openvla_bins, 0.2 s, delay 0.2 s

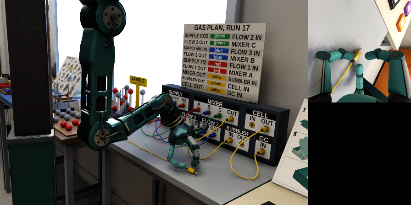R 126 219 1010, 25 88 -39, -60 -18 -78, 30, tips 0 -23 137, 20 12 137, -20 12 136. Base. Camera 456, 3 -97 -22

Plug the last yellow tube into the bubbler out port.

128 129 128 128 128 128 52 128 128 128 128 128 128 128 128 128 128 128 128
